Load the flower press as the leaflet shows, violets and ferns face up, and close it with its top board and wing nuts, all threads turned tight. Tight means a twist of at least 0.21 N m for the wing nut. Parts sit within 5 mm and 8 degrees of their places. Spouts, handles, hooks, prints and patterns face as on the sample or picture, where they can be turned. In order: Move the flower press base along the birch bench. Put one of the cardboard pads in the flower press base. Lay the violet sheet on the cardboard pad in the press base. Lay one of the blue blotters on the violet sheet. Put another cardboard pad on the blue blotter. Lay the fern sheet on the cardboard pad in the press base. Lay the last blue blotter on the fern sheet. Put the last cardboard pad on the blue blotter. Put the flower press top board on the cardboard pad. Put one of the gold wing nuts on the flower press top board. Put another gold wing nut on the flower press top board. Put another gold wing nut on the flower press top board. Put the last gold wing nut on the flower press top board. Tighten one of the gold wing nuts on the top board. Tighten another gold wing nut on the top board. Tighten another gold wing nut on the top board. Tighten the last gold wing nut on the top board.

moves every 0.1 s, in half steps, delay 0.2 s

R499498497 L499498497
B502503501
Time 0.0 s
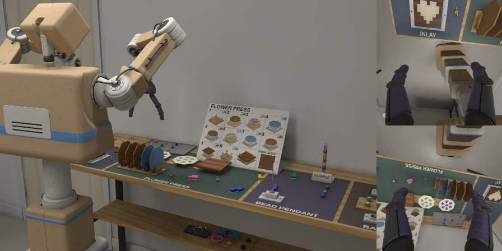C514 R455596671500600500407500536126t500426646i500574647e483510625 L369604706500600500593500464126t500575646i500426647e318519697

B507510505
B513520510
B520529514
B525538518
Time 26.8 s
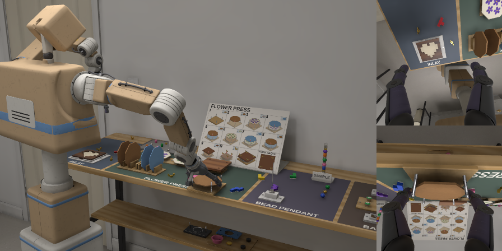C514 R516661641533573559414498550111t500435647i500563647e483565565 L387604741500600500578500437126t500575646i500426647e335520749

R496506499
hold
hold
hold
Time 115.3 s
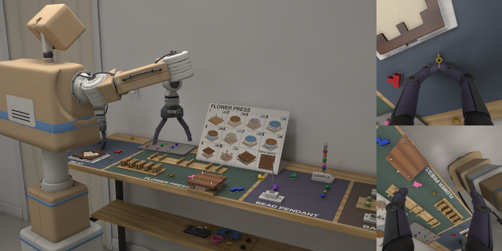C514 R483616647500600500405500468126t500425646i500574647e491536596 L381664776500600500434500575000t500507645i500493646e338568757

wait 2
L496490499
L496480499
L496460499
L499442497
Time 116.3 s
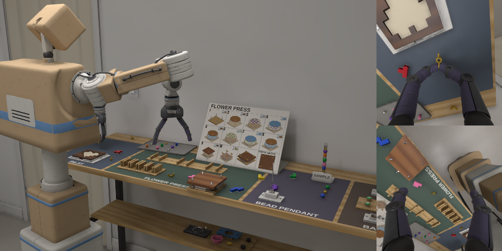C514 R483616647500600500405500468126t500425646i500574647e491536596 L381650776500600500434500575000t500507646i500493646e335559759

L498488499e510490497
hold
hold
hold
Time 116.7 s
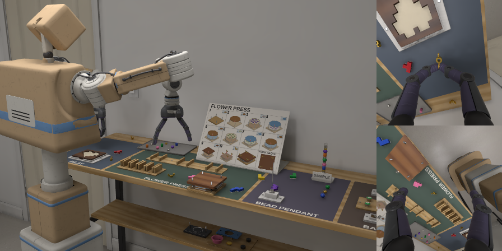C514 R484616647500600500405500468126t500425646i500574647e491536596 L381647776500600500434500575000t500507646i500493646e335555759

B500498499
B501493498
B502485497
B503477496
B503470495
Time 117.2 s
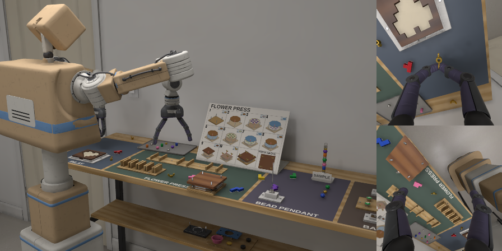C514 R485616646500600500405500469126t500425646i500574647e493536594 L383647775500600499434500576000t500507646i500493646e338555758

B504463494
B505455492
B506449491
B506443490
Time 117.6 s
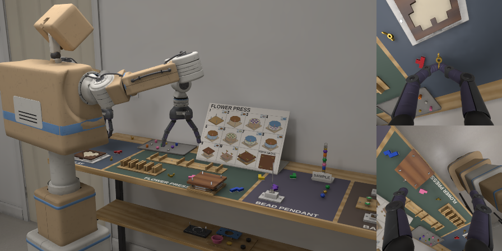C514 R498616635500600500404500471126t500425646i500574647e505536583 L399647766500600500436500577000t500507646i500493646e353555750

B506439489
B507435488
B507431488
B508428487
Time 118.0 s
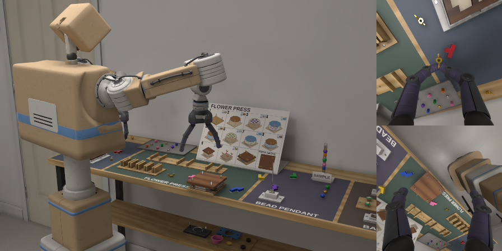C514 R520616616500600500404500473126t500425646i500574647e524536565 L425647750500600500438500579000t500507646i500493646e378555736

B508427487
B508427487
B507425487
B507427487
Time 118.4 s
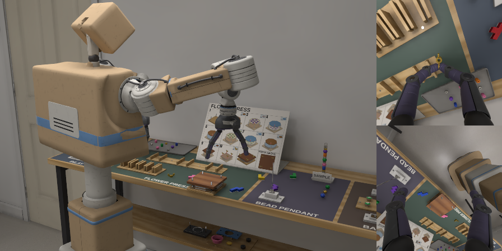C514 R541616596500600500403500477126t500425646i500574647e547536542 L451647734500600500441500581000t500507646i500493646e407555719

B507430488
B508432488
B507436488
B506442489
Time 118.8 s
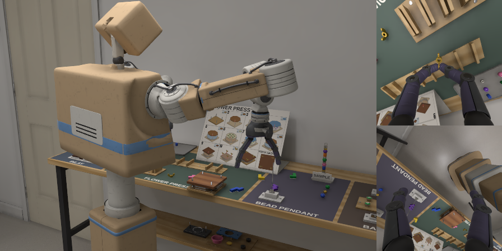C514 R568616570500600500402500481126t500425646i500574647e568536518 L483647711500600500444500583000t500507646i500493646e435555701

B506447491
B505452492
B504459493
B504466494
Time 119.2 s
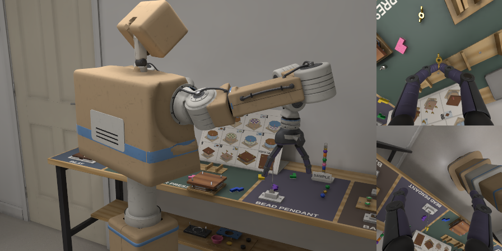C514 R585616552500600500401500483126t500425646i500574647e584536500 L504647695500600500447500585000t500507646i500493646e455555686

B503473495
B502481496
B501489498
hold
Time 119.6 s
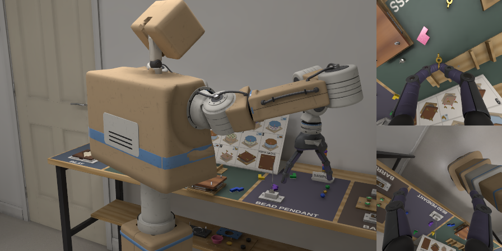C514 R594616542500600500401500485126t500425646i500574647e592536490 L515647686499600500448500585000t500507646i500493646e466555678

hold
hold
hold
hold
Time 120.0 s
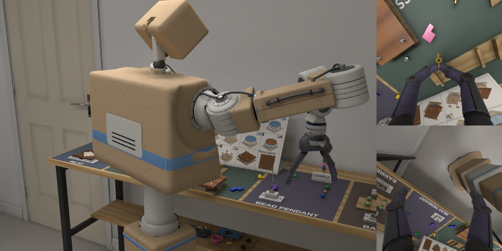C514 R594616541500600500401500485126t500425646i500574647e592536490 L515647686500600500448500585000t500507646i500493646e467555678

L497498497500496500500
L496498494500488500500
L496498488500468500500e505500498
L496498477500446500500e504500500
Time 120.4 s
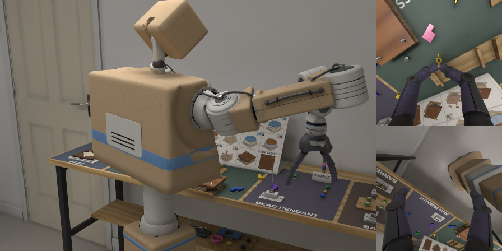C514 R594616541500600500401500485126t500425646i500574647e592536489 L516647685500600500446500584000t500507646i500493646e467555678

L496496466500424500500e503496499
L496498460500404500500e504498500
L496498455500392500500e505496498
L496498454500390500500e508498497
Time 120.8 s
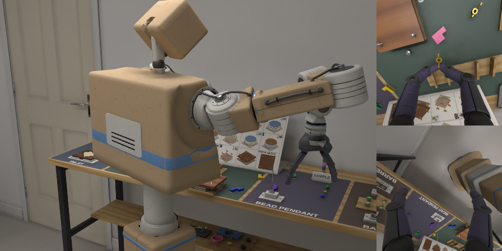C514 R594616541500600500401500485126t500425646i500574647e592536489 L515647679500600500410500544000t500507646i500493646e467554678

L496498455500390500500e508502497
L498496456500392500500e509500493
L497498463500408500500e511500494
L496500471500432500500e510504497
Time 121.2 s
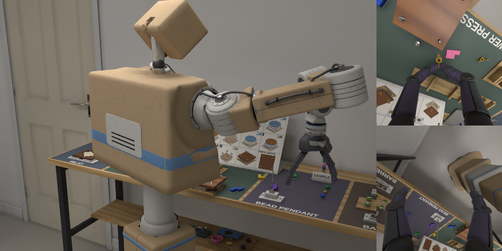C514 R594616541500600500401500485126t500425646i500574647e592536489 L515647670500600500405500468000t500507646i500493646e468554677

L496504483498456499500
L497510492498478499500
L497508497500492500500
hold
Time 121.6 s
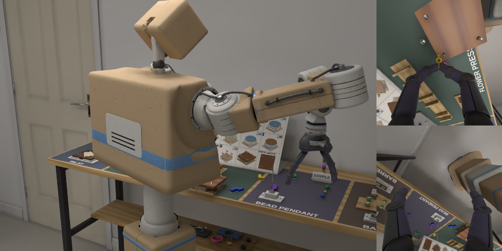C514 R594616541500600500401500485126t500425646i500574647e592536489 L515648665500600500422500437000t500507646i500493646e468555677

hold
L496498500
hold
hold
hold
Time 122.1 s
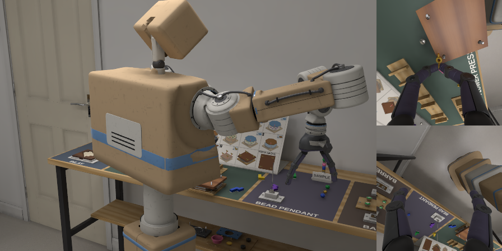C514 R594616541500600500401500485126t500425646i500574647e592536489 L515649665500600500423500437000t500507646i500493646e469556677

L496498500
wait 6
L491500496
L484502492
L485504490
L488504493
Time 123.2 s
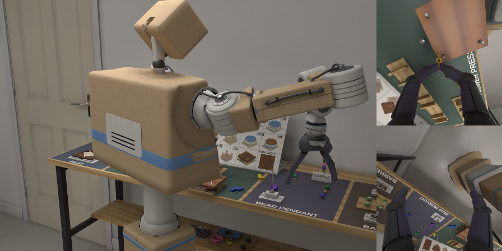C514 R594616541500600500401500485126t500425646i500574647e592536489 L514649665500600500423500437000t500507646i500493646e467556677

L493506497
L496506499
L498506499
L498504499
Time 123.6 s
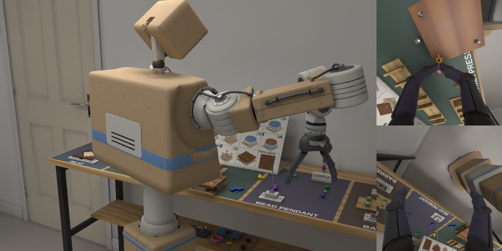C514 R594616541500600500401500485126t500425646i500574647e592536489 L513651664500600500423500437000t500507646i500493646e467557677

hold
hold
hold
hold
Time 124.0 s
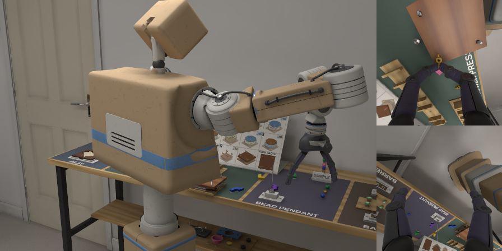C514 R594616541500600500401500485126t500425646i500574647e592536489 L513652664500600500423500437000t500507646i500493646e467558677

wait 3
L498500499
L498502499
L496504499
L496504499
hold
hold
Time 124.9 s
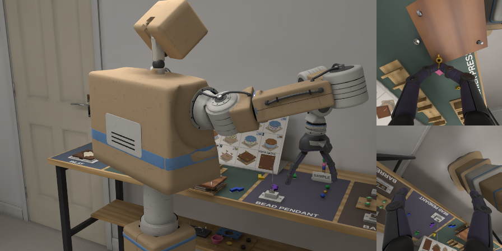C514 R594616541500600500401500485126t500425646i500574647e592536489 L513653664500600500423500437000t500507646i500493646e467559677

hold
L503498503500546500500
L507498505500594500500
L511498504500618500500e522478487
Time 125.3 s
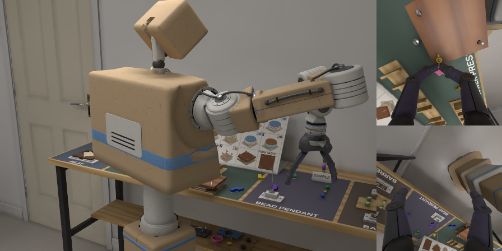C514 R594616541500600500401500485126t500425646i500574647e592536489 L513653664500600500421500439000t500507646i500493646e468558677

L513498501501620498500e521476489
L512496496500620500500e525474486
L509498493500620500500
L508498490500620500500
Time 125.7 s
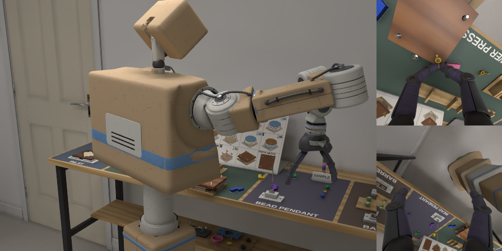C514 R594616541500600500401500485126t500425646i500574647e592536490 L516653665500600501401500517000t500507646i500493646e472554675

L506498490498620499500
L504498489500620500500
L501498485500620500500
L497498486500618500500e509496493
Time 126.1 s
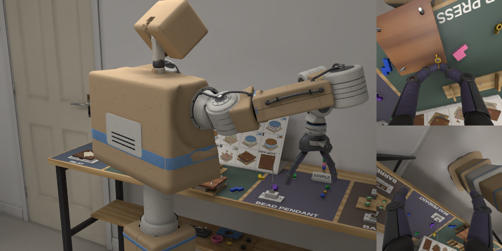C514 R594616541500600500401500485126t500425646i500574647e592536489 L518653663500600500449500586000t500507646i500493646e475550672

L495498485500618500500e506502496
L492498486500618500500e503506499
L490498488500618500500e499502502
L486498491500618500500e497502503
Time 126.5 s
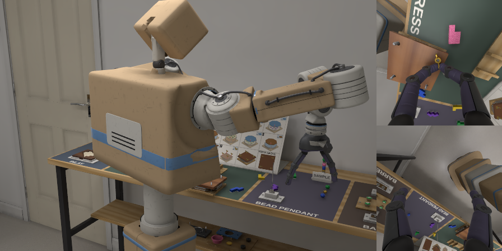C514 R594616541500600500401500485126t500425646i500574647e592536489 L518653660500600500542500591000t500507646i500493646e476549671

L486498492500618500500e497502503
L484498496500618500500e497498503
L484498498500618500500e493498506
L482498502500618500500e491500507
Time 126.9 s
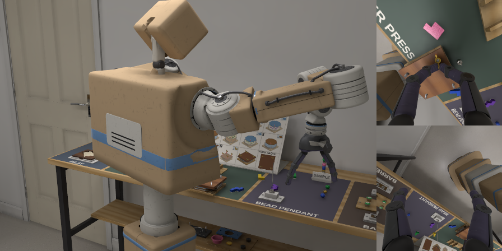C514 R594616541500600500401500485126t500425646i500574647e592536489 L516653658500600500593500537000t500507646i500493646e475549672

L484498502498618499500e492502505
L484498507500618500500e491502507
L486498509501618498500e492502505
L489498511501618498500e491504507
